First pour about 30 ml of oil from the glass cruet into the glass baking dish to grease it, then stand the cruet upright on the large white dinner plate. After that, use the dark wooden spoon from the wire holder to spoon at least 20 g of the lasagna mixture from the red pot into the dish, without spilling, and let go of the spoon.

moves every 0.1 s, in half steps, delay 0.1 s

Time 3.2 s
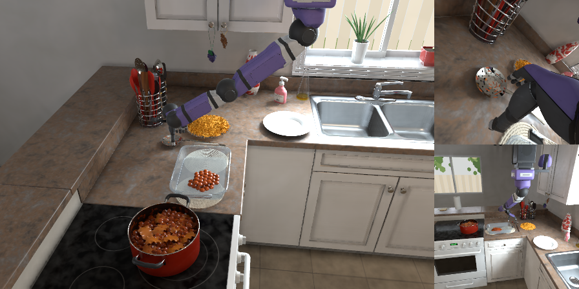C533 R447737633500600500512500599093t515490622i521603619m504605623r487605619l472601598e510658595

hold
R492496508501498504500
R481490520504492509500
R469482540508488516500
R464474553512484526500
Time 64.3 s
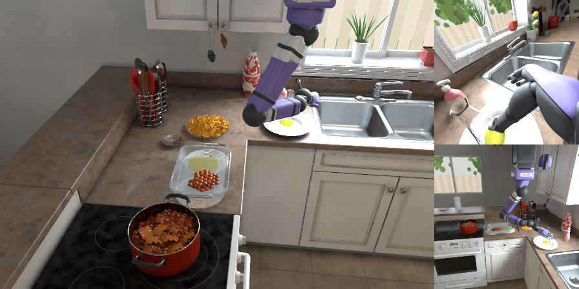C533 R616710677481562576597499525093t515490622i521603619m504605623r488605620l472601599e536676578

R575494488509518496500
R571494487511516497500
R557496487509512496500
R542498490507510498500
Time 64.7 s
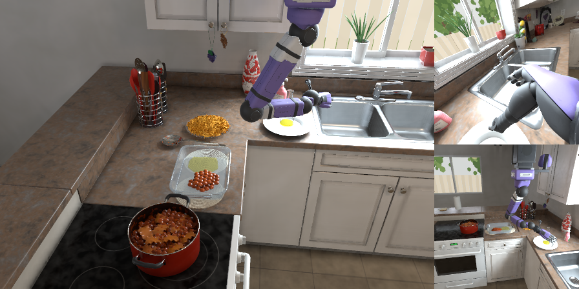C533 R632709674493558581599495513093t515490622i521603619m504605623r488605620l472601599e535681594

R522500493504506499500
hold
hold
hold
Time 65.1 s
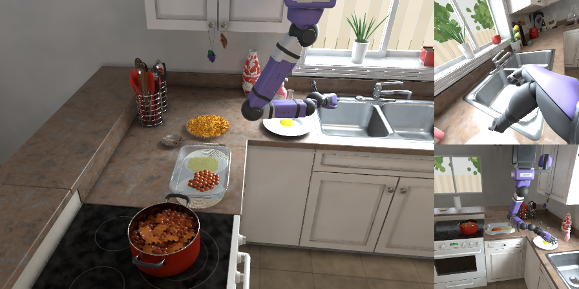C533 R638708673497555583599493508093t515490622i521603619m504605623r488605620l472601599e537682599

hold
R522498493505504497500t500504500i500497501m500497500r500497500l500498501
R547496487509508496500t500512500i500489503m500488500r500488500l500492504
R576494476514512495500t500513500m500488500
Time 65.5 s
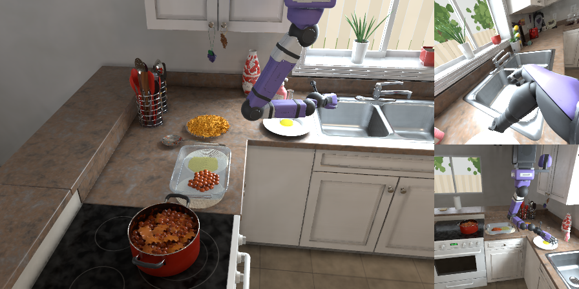C533 R639708673498554584599493507093t515491622i521603619m504605623r488605620l472601599e537682600

R591494467517512496500t500512500i500490502m500489500r500491499l500494503
R605494458519510497500t500512500i500491501m500488500r500491499l500493503
R609494453517508498500t500511500i500486501m500488500r500489500l500492503
R610494449517506498500i500484501m500488500r500488500l500490503
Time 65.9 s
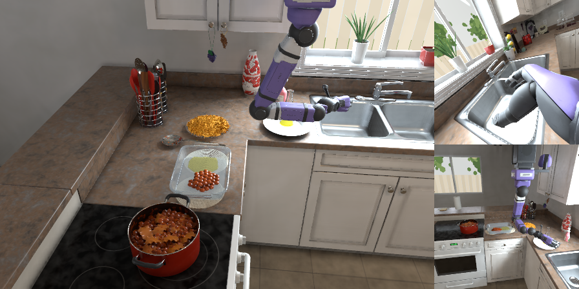C533 R657707667506544589599489498068t515506622i521589622m504589623r488591619l472592603e549688611

R606494446516502500500t500506500i500487500m500488500r500488500l500489503
R605490442515500500500t499504500m500494500r500489500l500490502
R604488439515500500500t499505500m500494500r500495500l500492501
R602486439514500501500t500506500r500497500
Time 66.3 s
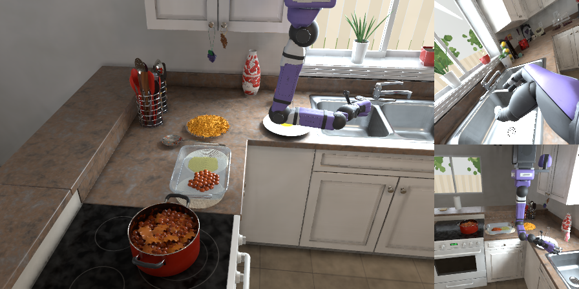C533 R676705658508535593599489495044t515515622i521573623m504575623r488577620l472580607e572694611

R602482437514500501500t500499500i500498500m500498500
R601478435514500501500t501512497i500491499m500495499
R597478434514500503500t500502500i500501500m500499500
R596478431516500504500t501513497i500496499m500497499
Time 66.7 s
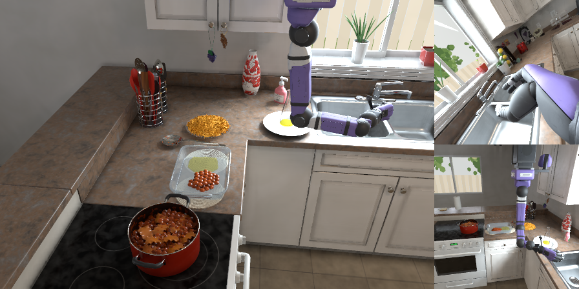C533 R699701644508524597599490494034t515521622i521569623m504571623r488573620l472574607e595694603

R594476431516502504500t500499501i500505500m500502500l500499500
R589480434515502506500
R581482440511502505500i500504501
R563484454509502504500l501499500
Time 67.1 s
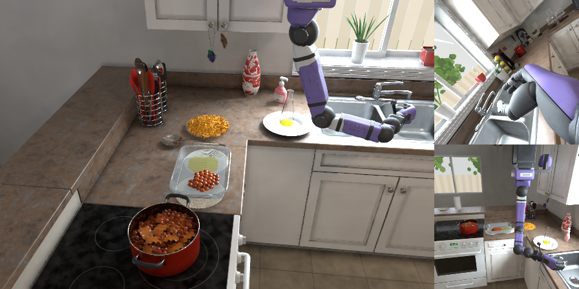C533 R716696632508515599600494493027t516527621i521569622m504570622r488573620l472573607e615688593

R543488469505502503500
R520496484
hold
hold
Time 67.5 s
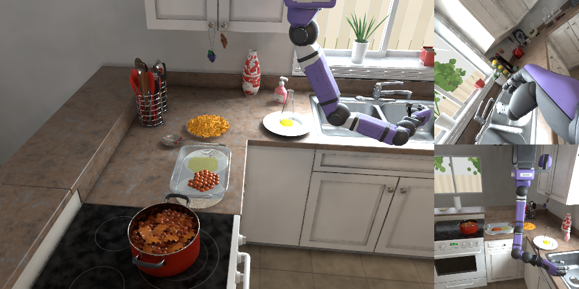C533 R728693623508509599600497492032t515524622i521572623m504571623r488573620l473572607e626683587

hold
R500500500
hold
hold
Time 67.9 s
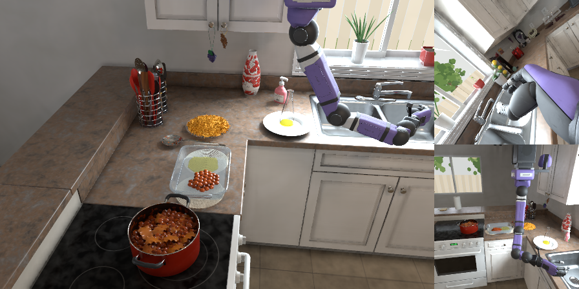C533 R728693623508509599600497492032t515524622i521572623m504571623r488573620l473572607e626683587

hold
hold
hold
B500501500
